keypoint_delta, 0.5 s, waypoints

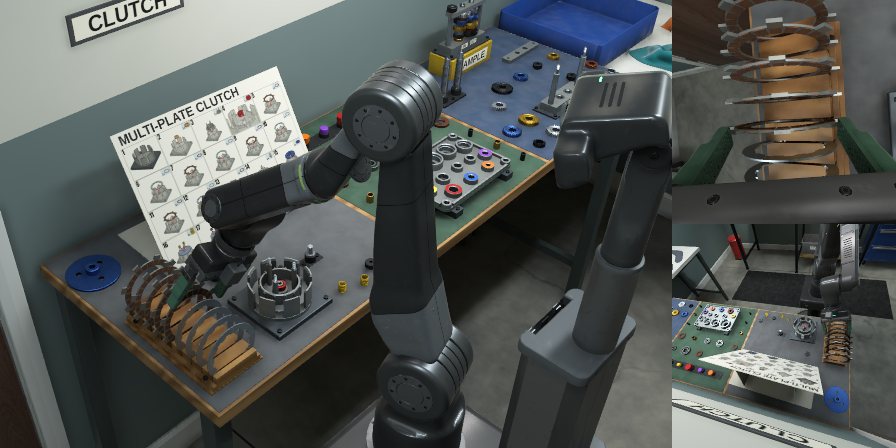R -219 976 1030, -50 87 -3, 62 38 68, 97. Base. Camera 1945, 1 62 79, 100 -2 0

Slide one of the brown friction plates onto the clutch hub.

R501464501510507511489493487 B500500500
